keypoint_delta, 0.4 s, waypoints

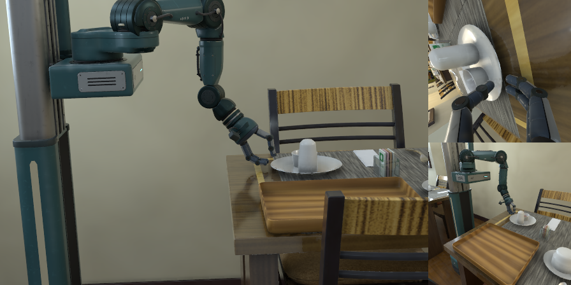R 129 460 1827, 65 73 -21, -70 68 22, 17, tips 0 -15 121, 10 16 122, -10 16 123. Camera 495, -1 22 98, 100 4 0

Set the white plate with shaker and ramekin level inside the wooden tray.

R512510496498504500504498498t500499501i500499501m500500501
